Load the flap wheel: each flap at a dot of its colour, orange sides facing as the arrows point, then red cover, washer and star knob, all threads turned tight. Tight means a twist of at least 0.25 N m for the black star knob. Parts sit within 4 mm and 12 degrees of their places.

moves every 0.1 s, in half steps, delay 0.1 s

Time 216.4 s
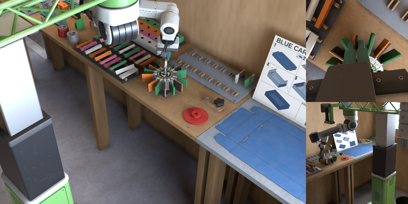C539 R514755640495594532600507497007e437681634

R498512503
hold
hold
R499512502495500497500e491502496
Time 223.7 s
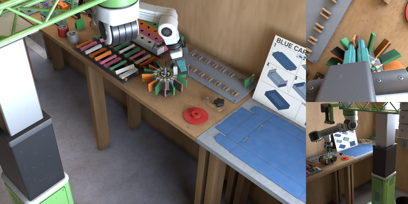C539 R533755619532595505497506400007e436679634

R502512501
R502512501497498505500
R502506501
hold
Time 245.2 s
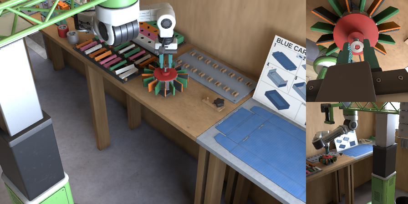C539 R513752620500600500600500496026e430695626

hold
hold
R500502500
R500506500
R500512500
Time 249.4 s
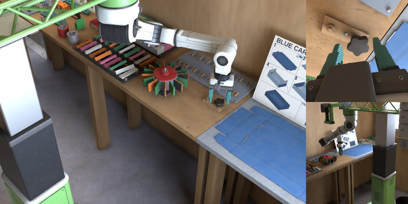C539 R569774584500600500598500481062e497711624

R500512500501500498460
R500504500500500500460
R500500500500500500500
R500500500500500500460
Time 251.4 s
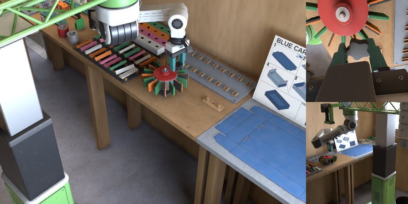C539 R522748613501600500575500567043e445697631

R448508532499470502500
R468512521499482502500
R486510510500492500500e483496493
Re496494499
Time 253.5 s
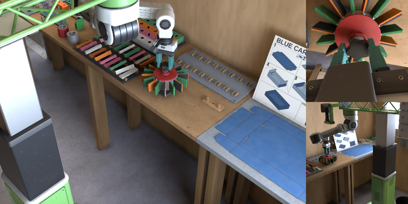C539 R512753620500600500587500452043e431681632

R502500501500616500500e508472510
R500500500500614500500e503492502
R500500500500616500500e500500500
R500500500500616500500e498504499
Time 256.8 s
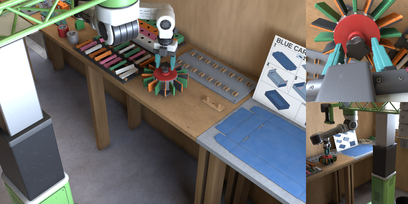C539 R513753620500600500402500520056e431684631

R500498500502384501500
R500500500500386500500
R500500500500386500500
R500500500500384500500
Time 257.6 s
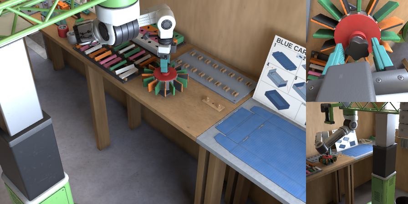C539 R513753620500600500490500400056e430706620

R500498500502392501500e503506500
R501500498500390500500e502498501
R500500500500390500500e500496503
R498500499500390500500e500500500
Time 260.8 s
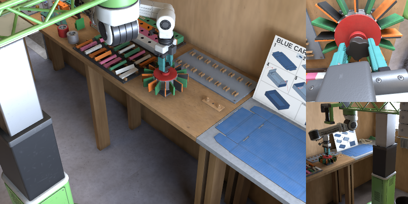C539 R513753620500600500429500429043e433675634

R500500500502614501500
R500500500500614500500e500502500
R500500500500614500500
R500500500502614501500e497512498
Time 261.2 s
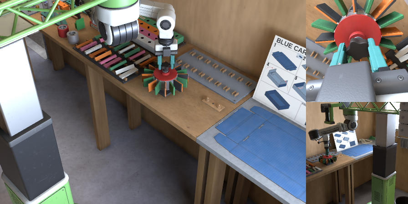C539 R513753620500600500400500504043e434675634

R498500499500614500500
R498500499500612500500e500498500
R498500499500614500500e500498500
R498500499500614500500e498502499
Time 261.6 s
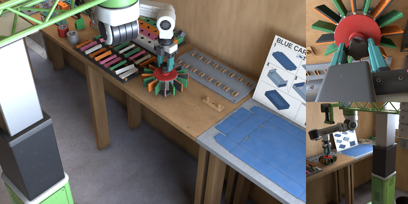C539 R513753619500600500435500576043e434674634

R500500500500590500500
R500500500500546500500
hold
hold
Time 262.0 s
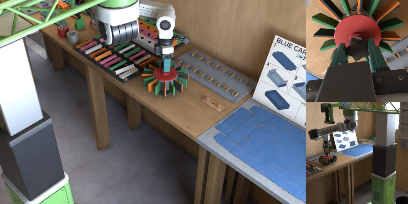C539 R513753619500600500480500598043e434674635

R500500500501500498513
hold
hold
hold
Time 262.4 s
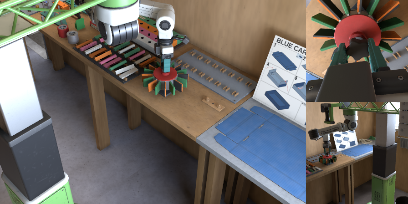C539 R513753619500600500481500598043e434673634

hold
hold
R500498500500492500500
R499498502500452500500
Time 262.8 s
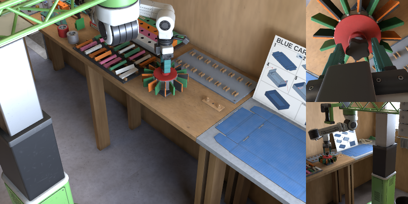C539 R513753619500600500480500598056e434674634

R499500502500408500500
R502500501500384500500
R500500500500380500500
R500500500500380500500
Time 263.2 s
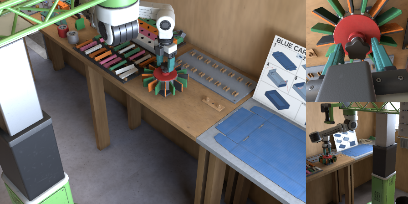C539 R513753620500600500424500565056e432679632

R500500500500380500500
R500500500500380500500
R500498500500382500500
R500500500500382500500
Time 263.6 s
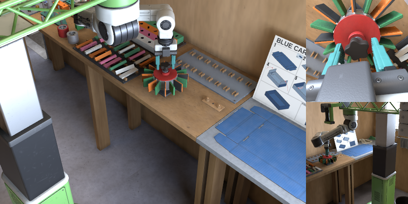C539 R512753620500600500401500484056e430690628

R500500500500380500500
R500500500500380500500
R500500500500380500500
R500500500500380500500
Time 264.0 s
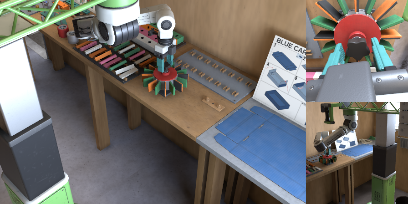C539 R512753620500600500449500414056e430702622

R501500498500382500500
R501500498500382500500
R500500500499380502500
R500498500499380502500
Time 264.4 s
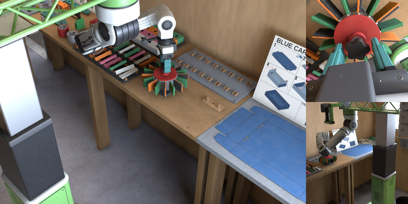C539 R513753620501600500532500405056e432714614

R498500499500382500500e521548463
R498500499502382501500e511524481
R500500500500380500500e505506496
R500500500500380500500e502500501
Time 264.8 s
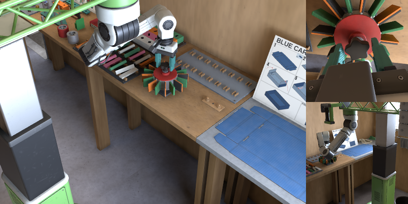C539 R512753620500600500593500464056e436724607

R500500500500380500500e499498502
R500498500500382500500e499498502
R501498498500382500500e500500500
R502500501500380500500e500500500
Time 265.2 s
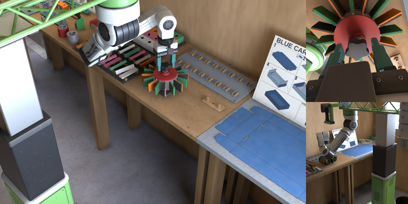C539 R512753620500600500588500547056e436724607

R500500503500388500460e502500501
R500500503500428500460e499500502
R500498500500472500460
hold
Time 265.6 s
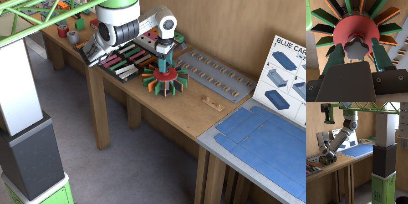C539 R513753620500600500542500591056e436724608

hold
R500500500500500500460
R500500500500500500490
R500500500500500500490
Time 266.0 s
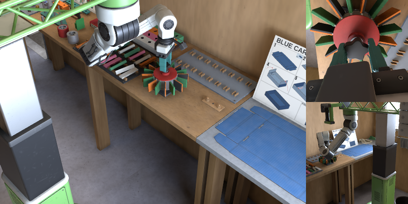C539 R513753620500600500541500591043e436724608

R500500500500508500490
R500500500500550500500
R501500498500594500500e479452537
R501500498500614500500
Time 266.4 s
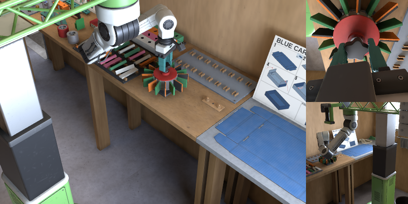C539 R513753620500600500561500579043e436722609

R501500498500618500500e481436545
R501500498500620500500
R501500498500620500500
R500500497500620500500
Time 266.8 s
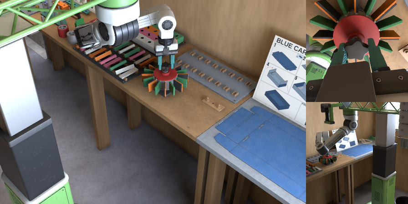C539 R513753620500600500600500505043e432710618

R500500497500620500500e495438535
R498500499500620500500
R498500499500620500500
R498500499500620500500
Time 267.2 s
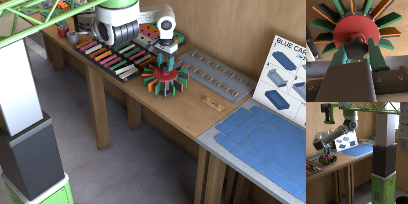C539 R513753620500600500568500427043e430697625

R498500499500620500500e503444524
R497500500500620500500
R497500500500618500500
R497500500500618500500
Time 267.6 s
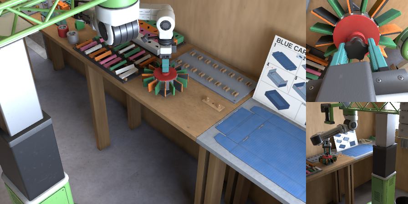C539 R512753619500600500488500401043e431686630

R499500502500620500500e510452517
R499500502500618500500
R499500502500614500500e505480506
R499500502502614501500e500494503
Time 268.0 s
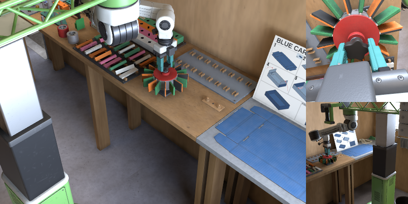C539 R512753620500600500417500444043e433676633

R499500502500614500500e502496501
R500500503500614500500e500500500
R500500503500614500500e503494502
R500500503500614500500e498504499
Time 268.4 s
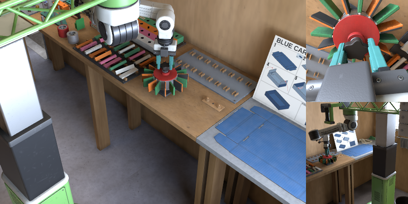C539 R512753620500600500403500523043e433675634

R500500503500614500500
R502500501500614500500e505492503
R502500501500614500500e500494503
R502500501500590500500
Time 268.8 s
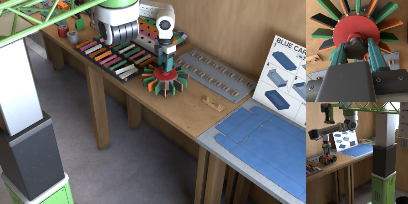C539 R512754620500600500452500587043e434674634

R502500501500546500500
hold
hold
R500500500500500500513
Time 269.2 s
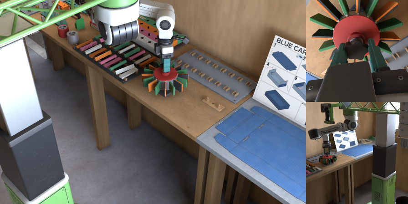C539 R512754620500600500480500598043e434673635

hold
hold
hold
hold
hold
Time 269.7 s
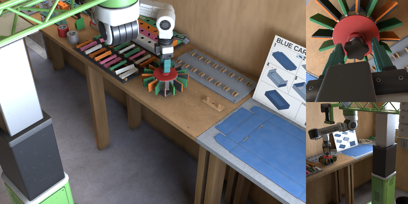C539 R512754620500600500480500598056e434673635

R500500500500492500500
R501500498500452500500
R500500497500408500500
R500498497501384498500
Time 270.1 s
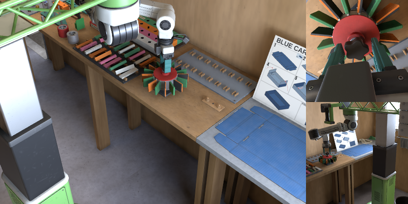C539 R512754620500600500467500594056e434674634

R500498497500380500500
R500500500500380500500
R500500500500380500500
R500500500500380500500
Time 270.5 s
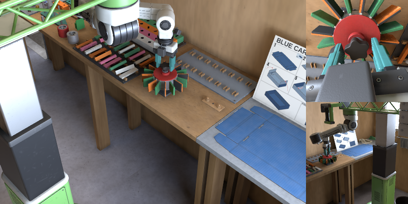C539 R512754620500600500407500537056e431684631

R501500498500382500500
R500500500500382500500
R500500500500380500500
R500500500500380500500
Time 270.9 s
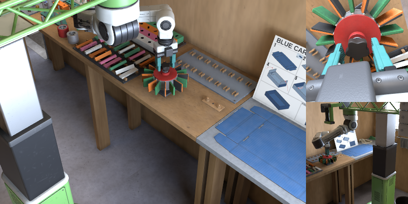C539 R513754620501600500412500453056e430695626

R501500498499380502500
R500498500499380502500
R500500500500382500500
R498500499502382501500
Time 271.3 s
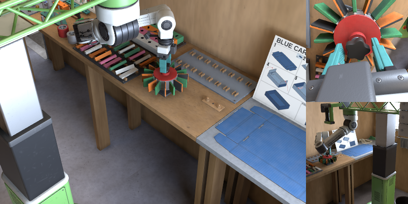C539 R513754620500600500479500402056e431707619

R498500499500380500500
R501500498500380500500
R501500498500382500500
R500500500500382500500e517534473
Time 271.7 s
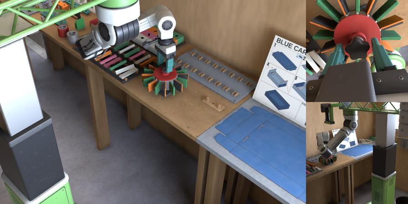C539 R512754620500600500561500421056e434720610

R500498500500380500500e506508495
R500498500500380500500e502496504
R501500498500382500500e500498503
R500500500500382500500e500498500
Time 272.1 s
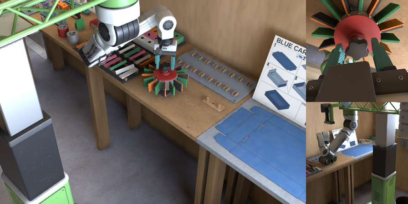C539 R512754620500600500600500496056e436725607

R500500500500380500500e500500500
R500500497500380500500e500500500
R498500496500388500460e497500500
R498498499500428500460
